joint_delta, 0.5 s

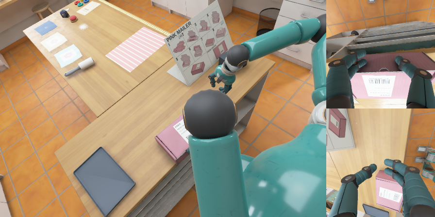R joints 99 84 -70 127 87 -80 -113, 449 -238 1005, 30 0 -95, -95 -1 -30, 16, tips 0 -17 146, 12 16 146, -12 16 146. L joints 161 9 -141 122 -45 10 163, 352 -6 890, 17 -4 -98, 18 98 -1, 66, tips 0 42 146, 12 -41 147, -12 -41 147. Torso joints 452. Base. Camera 126 224 1697, 51 -26 -82, -66 -73 -18

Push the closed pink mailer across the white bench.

R501501500500501500500499t500500500i500500500m500500500 L421551490390528583387501t500500500i500501500m500501500 B500500500
